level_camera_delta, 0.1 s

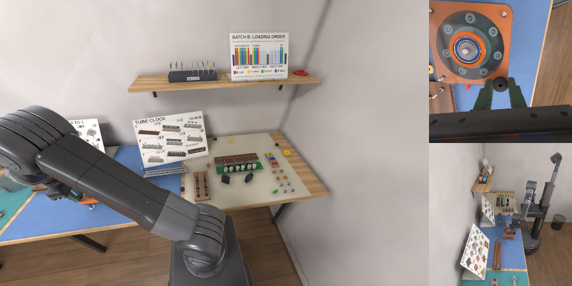R -617 611 327, 0 100 0, 28 0 -96, 25. Base. Head -9 41. Camera 723, 0 66 75, 100 0 0

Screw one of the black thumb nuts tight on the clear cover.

R500500500500500500514 B500500500
